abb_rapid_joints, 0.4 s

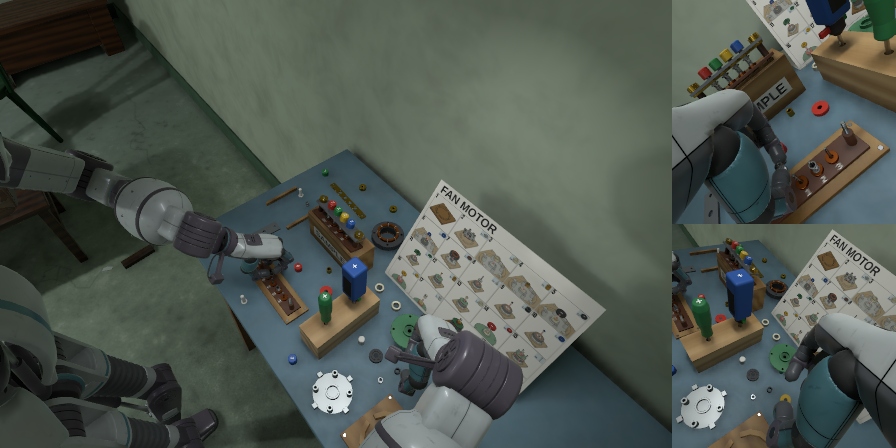R joints 24 53 -4 108 78 -91 -10, 535 -384 227, -30 7 -95, 76 62 -20, 15, tips 24 33 133, 26 83 135, 8 54 93. L joints 28 37 -60 129 0 -82 61, 454 35 55, 6 -1 -100, -99 13 -6, 0, tips 24 -44 133, 27 -71 135, 9 -54 87. Torso joints 562. Base. Camera 286 -554 999, 32 53 -79, 84 -55 -2
T_ROB_R: MoveAbsJ [24.2,52.8,-4.5,108.3,78.0,-91.3,-10.1], vmax, fine, tool0;
T_ROB_R: g_MoveTo 15.2;
T_ROB_R: Set_thumb [24.4,33.0,133.3];
T_ROB_R: Set_index [25.8,83.0,134.9];
T_ROB_R: Set_middle [8.2,54.2,92.8];
T_ROB_L: MoveAbsJ [27.6,37.2,-60.0,128.8,0.4,-82.4,60.7], vmax, fine, tool0;
T_ROB_L: g_MoveTo 0.0;
T_ROB_L: Set_thumb [23.8,-43.5,132.8];
T_ROB_L: Set_index [27.0,-71.1,135.4];
T_ROB_L: Set_middle [9.0,-54.2,86.8];
Set_torso [562.2];
Set_base [0.0,0.0,0.0];

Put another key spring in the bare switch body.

T_ROB_R: g_MoveTo 15.5;
T_ROB_R: Set_thumb [24.1,32.2,132.9];
T_ROB_R: Set_index [25.8,83.2,135.0];
T_ROB_R: Set_middle [9.0,54.4,92.6];
T_ROB_L: MoveAbsJ [27.1,36.3,-60.6,128.5,-1.5,-83.5,61.4], vmax, fine, tool0;
T_ROB_L: g_MoveTo 0.3;
T_ROB_L: Set_thumb [24.0,-45.3,132.2];
T_ROB_L: Set_index [27.0,-69.2,134.6];
T_ROB_L: Set_middle [8.9,-54.2,86.7];
Set_base [0.0,-0.1,0.0];
